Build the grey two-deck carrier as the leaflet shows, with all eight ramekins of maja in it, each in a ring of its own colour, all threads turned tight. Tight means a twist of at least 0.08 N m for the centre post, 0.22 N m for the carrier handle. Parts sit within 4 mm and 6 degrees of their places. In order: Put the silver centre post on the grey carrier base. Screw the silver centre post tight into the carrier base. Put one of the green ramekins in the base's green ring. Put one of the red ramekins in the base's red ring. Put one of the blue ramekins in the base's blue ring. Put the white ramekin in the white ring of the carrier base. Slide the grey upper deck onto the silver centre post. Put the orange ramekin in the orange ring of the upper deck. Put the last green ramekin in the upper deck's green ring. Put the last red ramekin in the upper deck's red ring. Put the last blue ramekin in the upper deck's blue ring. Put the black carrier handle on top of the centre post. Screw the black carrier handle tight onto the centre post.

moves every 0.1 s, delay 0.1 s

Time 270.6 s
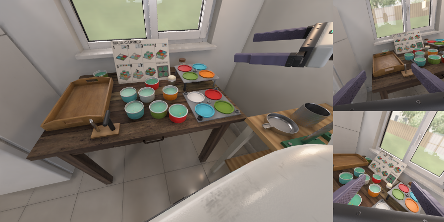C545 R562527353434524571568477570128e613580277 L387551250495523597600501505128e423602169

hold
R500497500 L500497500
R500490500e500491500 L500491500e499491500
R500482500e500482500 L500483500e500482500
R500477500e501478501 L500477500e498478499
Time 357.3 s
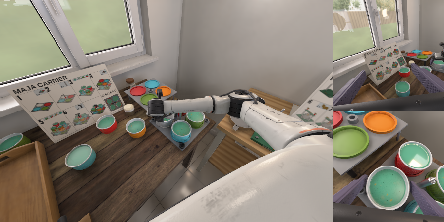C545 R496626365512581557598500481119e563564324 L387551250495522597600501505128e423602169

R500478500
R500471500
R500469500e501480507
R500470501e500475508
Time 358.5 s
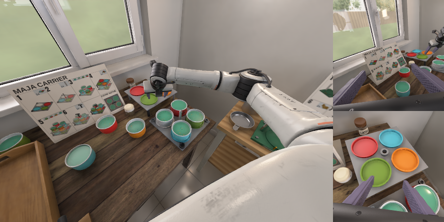C545 R481602387483581556597503525079e564549328 L387551250495522597600501505128e423602169

R476501551509469505500
R477501548510473504500
R480500543511478504500
R486501533508487503500
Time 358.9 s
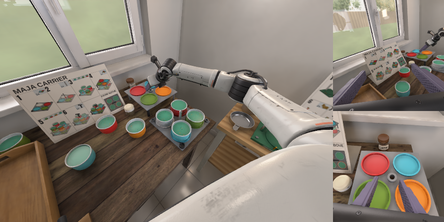C545 R471603408455573552577502563048e562550328 L387551250495523597600501505128e423602169

R492502522504495502500
R496502510502498501500
R499501503
hold
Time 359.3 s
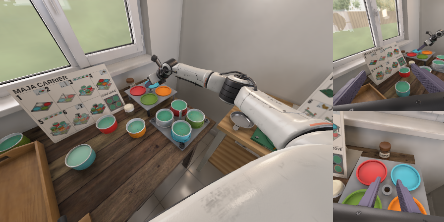C545 R468603416449569552571500570044e555552328 L387551250495523597600501505128e423602169

R500501500
hold
hold
R499500500
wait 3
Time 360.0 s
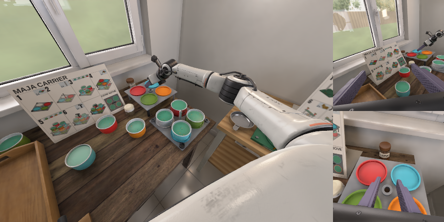C545 R467603416449568552571500570044e555552328 L387551250495523597600501505128e423602169

R499509501
R499517501
R500518500
R501514500
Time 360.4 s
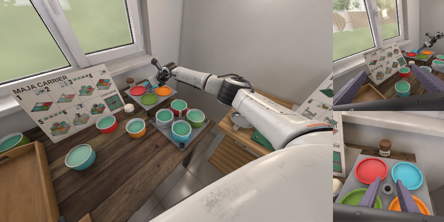C545 R467608417449568552571500570044e553554327 L387551250495523597600501505128e423602169

R500512500
R500510500
R500506500
R500502500
